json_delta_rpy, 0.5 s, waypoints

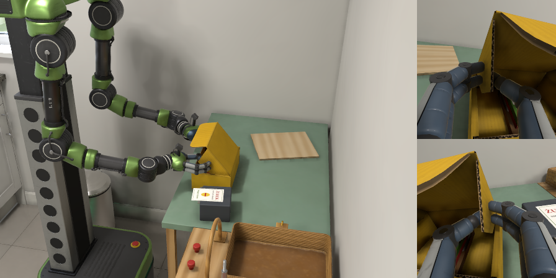R 565 -63 920, 98 16 -7, 16 -98 -8, 0, tips 0 -4 141, 12 10 144, -12 12 145. L 564 143 919, 99 -15 -8, -14 -99 8, 0, tips 0 5 141, 12 -10 144, -12 -11 145. Base. Camera 885 -1588 1905, -18 85 -49, 98 21 1

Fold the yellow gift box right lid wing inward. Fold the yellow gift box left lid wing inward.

{"right": {"position": {"x": -1.8, "y": -1.0, "z": -7.2}, "rotation": {"roll": -0.3, "pitch": -1.6, "yaw": 0.3}, "thumb": {"thumb_x": 0.0, "thumb_y": 12.0, "thumb_z": -7.0}, "index": {"index_x": 0.0, "index_y": -10.6, "index_z": -3.8}, "middle": {"middle_x": 0.0, "middle_y": -12.7, "middle_z": -5.4}}, "left": {"position": {"x": -2.5, "y": 0.4, "z": -6.3}, "rotation": {"roll": 0.4, "pitch": -1.6, "yaw": -0.5}, "thumb": {"thumb_x": 0.0, "thumb_y": -12.0, "thumb_z": -7.0}, "index": {"index_x": 0.0, "index_y": 11.0, "index_z": -4.0}, "middle": {"middle_x": 0.0, "middle_y": 11.1, "middle_z": -4.5}}, "base": {"forward": -0.1, "left": 0.0, "turn_left": 0.0}}
